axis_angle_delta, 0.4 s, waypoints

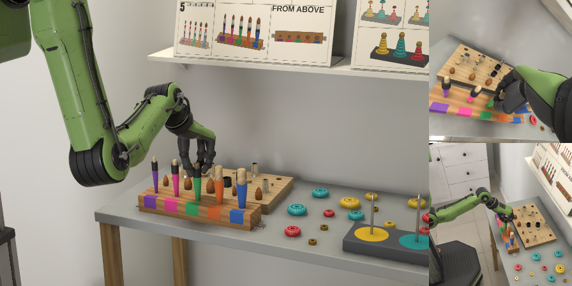R 432 -251 121, 0 0 -100, 95 -30 0, 19, tips 15 30 124, 24 64 126, 6 64 125, -10 43 56. Base. Camera -969 -985 707, 85 42 -31, 43 -90 -3

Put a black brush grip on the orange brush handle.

position: 0.7 -0.2 3.0; rotation: 0.82 -0.05 0.57 0.2; gripper: 2.9; thumb: 0.0 -0.5 0.0; index: 0.0 0.5 0.0; middle: 0.0 0.5 0.0; ring: 0.0 -0.2 0.8
base: 0.0 0.0 0.0
